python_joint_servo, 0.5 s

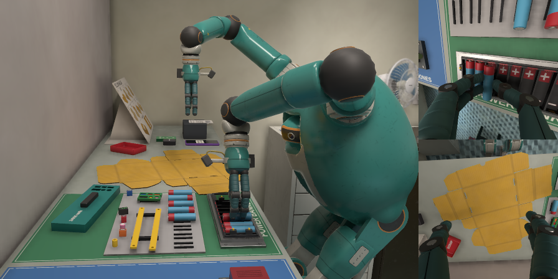R joints 154 64 -113 106 -55 77 151, 465 -130 210, 0 0 -100, 0 100 0, 126, tips 0 -75 146, 12 74 147, -12 74 147. L joints 111 93 -95 134 -100 88 -23, 383 358 40, 2 34 -94, 2 -94 -34, 12, tips 0 15 146, 12 -14 147, -12 -15 146. Torso joints 390. Base. Camera 538 1155 386, -11 -97 -22, -99 10 3
right.servo_j([2.691, 1.111, -1.964, 1.848, -0.964, 1.338, 2.629])
right.gripper.move(0.126)
right.move_thumb(0.000, -0.075, 0.146)
right.move_index(0.012, 0.074, 0.147)
right.move_middle(-0.012, 0.074, 0.147)
left.servo_j([1.933, 1.626, -1.658, 2.335, -1.737, 1.537, -0.406])
left.gripper.move(0.012)
left.move_thumb(0.000, 0.015, 0.146)
left.move_index(0.012, -0.014, 0.147)
left.move_middle(-0.012, -0.015, 0.146)
torso.move(0.390)
base.move(0.000, 0.000, 0.000)

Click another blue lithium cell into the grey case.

left.servo_j([1.925, 1.628, -1.660, 2.334, -1.746, 1.527, -0.407])
left.gripper.move(0.016)
left.move_thumb(0.000, 0.018, 0.146)
left.move_index(0.012, -0.017, 0.147)
left.move_middle(-0.012, -0.018, 0.146)
